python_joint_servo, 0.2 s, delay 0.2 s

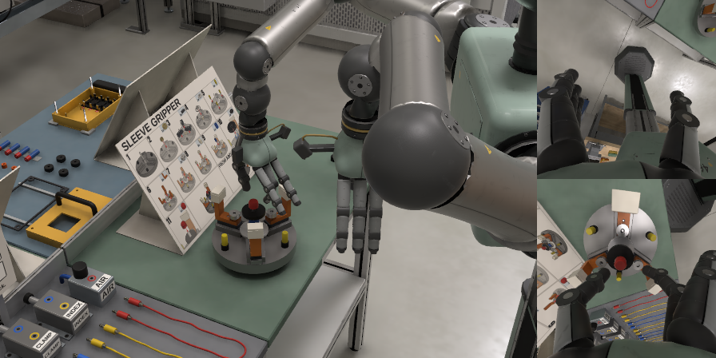R joints 103 47 -116 107 -71 5 11, 496 -257 180, -3 2 -100, -74 67 4, 47, tips 0 -34 145, 23 100 132, 0 31 147, -23 101 131. L joints 134 38 -87 140 -80 45 -73, 311 129 439, 0 0 -100, 0 -100 0, 126, tips 0 76 145, 23 -74 147, 0 -74 147, -23 -74 147. Torso joints 872. Base. Camera 386 990 1119, 5 -81 -59, -100 -6 -1
right.servo_j([1.795, 0.812, -2.033, 1.867, -1.235, 0.095, 0.198])
right.gripper.move(0.047)
right.move_thumb(0.000, -0.034, 0.145)
right.move_index(0.023, 0.100, 0.132)
right.move_middle(0.000, 0.031, 0.147)
right.move_ring(-0.023, 0.101, 0.131)
left.servo_j([2.332, 0.670, -1.521, 2.447, -1.402, 0.778, -1.278])
left.gripper.move(0.126)
left.move_thumb(0.000, 0.076, 0.145)
left.move_index(0.023, -0.074, 0.147)
left.move_middle(0.000, -0.074, 0.147)
left.move_ring(-0.023, -0.074, 0.147)
torso.move(0.872)
base.move(0.000, 0.000, 0.000)

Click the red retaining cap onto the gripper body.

right.servo_j([1.972, 0.830, -2.046, 2.109, -1.275, 0.176, 0.405])
right.gripper.move(0.061)
right.move_thumb(0.000, -0.040, 0.145)
right.move_index(0.023, 0.102, 0.130)
right.move_middle(0.000, 0.038, 0.147)
right.move_ring(-0.023, 0.103, 0.129)
left.servo_j([2.331, 0.669, -1.522, 2.447, -1.402, 0.776, -1.278])
